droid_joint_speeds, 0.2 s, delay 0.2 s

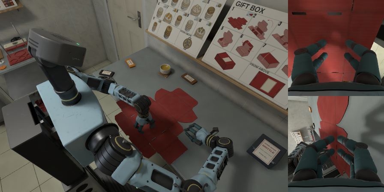R joints 38 54 -52 72 128 -72 83, 490 -220 869, 1 87 -50, 0 -50 -87, 5, tips 19 -11 131, 19 10 131, -19 10 131, -19 -11 131. L joints 42 11 -74 106 45 -104 82, 323 -33 836, 0 0 -100, -100 0 0, 43, tips 18 29 131, 19 -30 131, -19 -29 131, -19 29 131. Torso joints 711. Base. Camera 45 -478 1703, 36 56 -75, 80 -60 -6

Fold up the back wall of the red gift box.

[0.00, 0.00, 0.00, 0.00, 0.00, 0.00, 0.00, 0.96, 0.000, 0.000, 0.000, 0.000, 0.000, 0.000, 0.000, 0.000, 0.000, 0.000, 0.000, 0.000, -0.06, 0.01, -0.08, -0.12, -0.09, 0.16, -0.05, 0.62, 0.000, 0.000, 0.000, 0.000, 0.000, 0.000, 0.000, 0.000, 0.000, 0.000, 0.000, 0.000, 0.000, 0.000, 0.000, 0.00]
